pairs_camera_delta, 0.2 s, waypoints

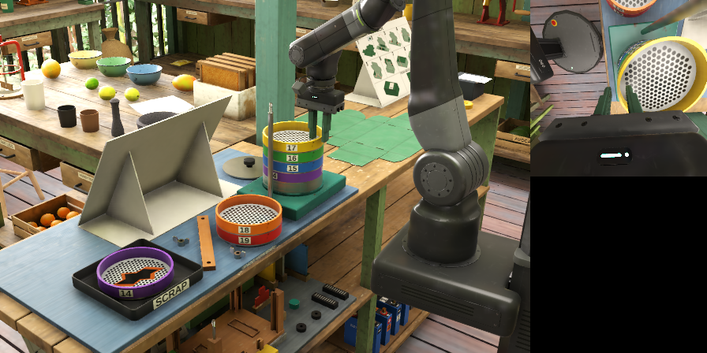R 135 -104 1618, 0 91 42, -81 -25 54, 25. Camera 796, 0 -91 -42

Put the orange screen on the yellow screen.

position x=-2 y=-15 z=-13 rotation rx=+0.0 ry=+0.1 rz=-0.1
